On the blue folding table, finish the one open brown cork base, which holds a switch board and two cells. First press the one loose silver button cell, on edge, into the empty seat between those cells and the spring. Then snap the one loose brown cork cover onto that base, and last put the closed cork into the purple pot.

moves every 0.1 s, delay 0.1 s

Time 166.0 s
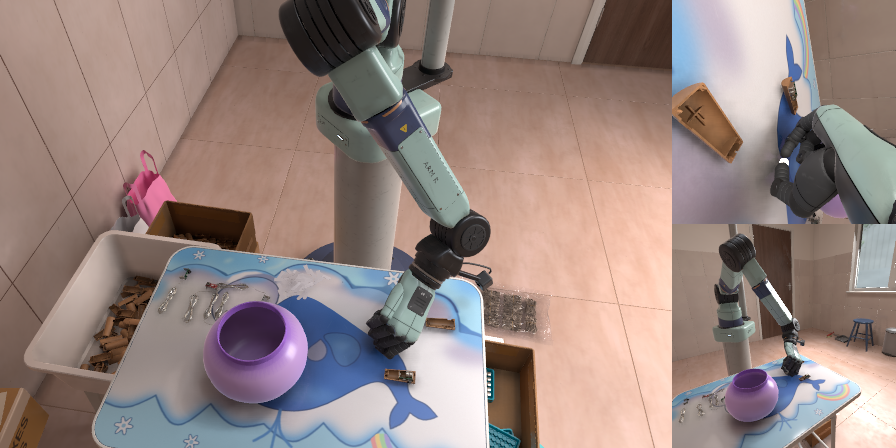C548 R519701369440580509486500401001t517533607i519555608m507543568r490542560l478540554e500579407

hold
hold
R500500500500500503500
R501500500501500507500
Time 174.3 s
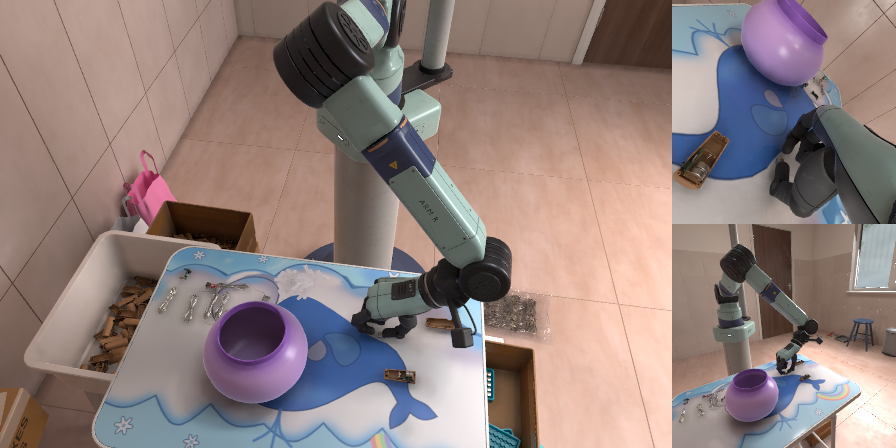C548 R520700370483598502402482510003t517534606i518560608m506544572r491540563l478539557e497588404

R500500499m500500502r499500502l500500502
R500500498
Rt500505500i500495500r500500501
hold
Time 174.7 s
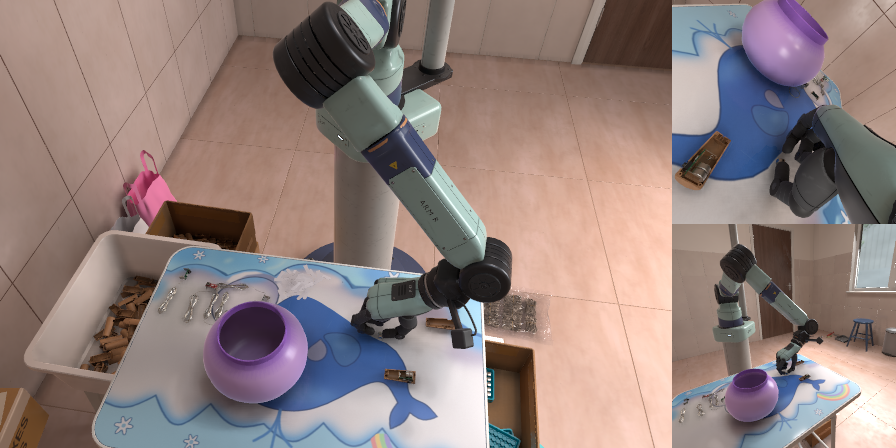C548 R520700370483598502402482510002t518534606i518560608m506543574r490540566l478539559e497589404

Ri500495500
Ri501495499
Ri501495499
Rt500498500i500498499
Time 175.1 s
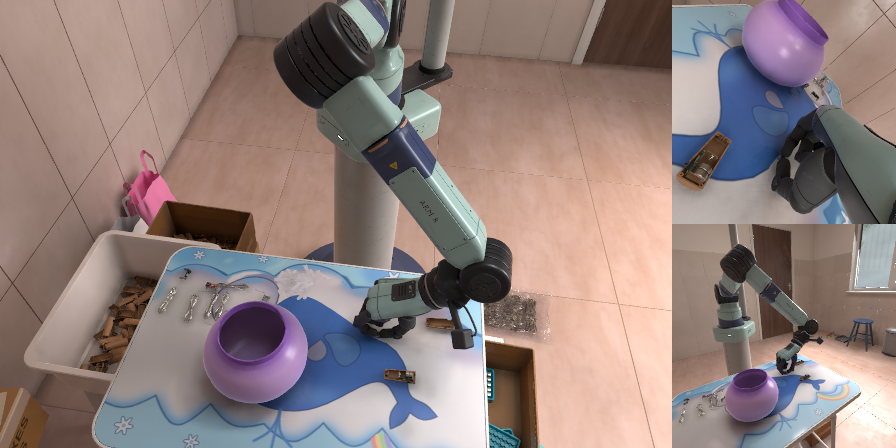C548 R520700370482598502402482510000t517537606i519554608m506543574r490540566l478539559e498588404

Rt500501498i500497498m500500498r500500498l501500498
Rt501503497m500500497r500500497
Rt501504498i501497499m500500497l501501497
Rt500502500i500498500m500500497r500500497
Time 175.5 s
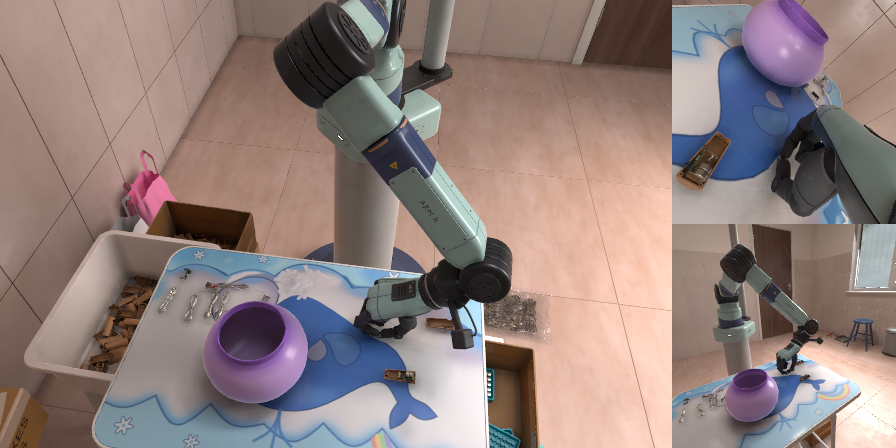C548 R520700370483598502402482510000t518537605i519554608m507544571r490540563l479540557e498589404

Rt500502500m500500497r500500497l500500498
Rm500500497r500501498l500500498
Rl500500499
hold
Rt501504498i501497498r499501499
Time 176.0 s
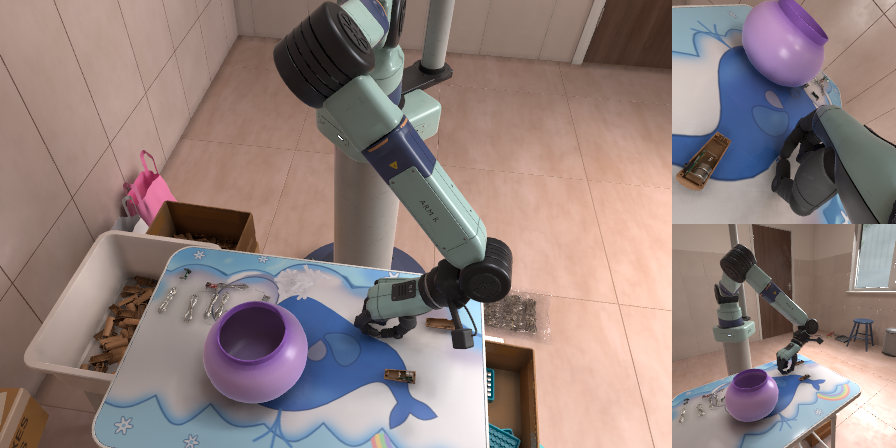C548 R520700370483598502402482510000t517537606i519553608m507544568r490541561l479540555e497588404

R500499500i501496498m500501499r499501498l500501499
R500497499m500501498
R501493497r500501498l500501498
R503489494m500500498
R506486488500501500500
